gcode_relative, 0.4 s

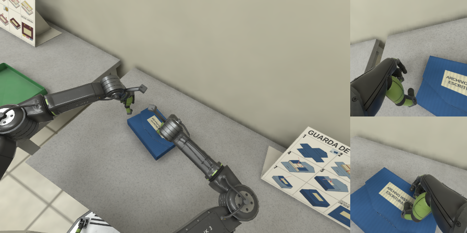R 542 -225 47, 8 37 -93, 85 -51 -13, 19, tips 17 24 106, 16 72 108, 6 44 74, -10 40 66, -21 39 59. L 604 -69 68, -20 -18 -96, -97 -10 22, 28, tips 16 -17 107, 16 -77 107, 6 -44 75, -10 -40 66, -21 -39 60. Base. Camera 144 -224 751, 55 -6 -83, 11 -98 14

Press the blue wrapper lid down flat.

T1 G91 G1 X0.7 Y-1.0 Z-0.5 A0.0 B0.0 C0.0 S18.9
T1 M100 (index) 0.2 -2.1 -0.3
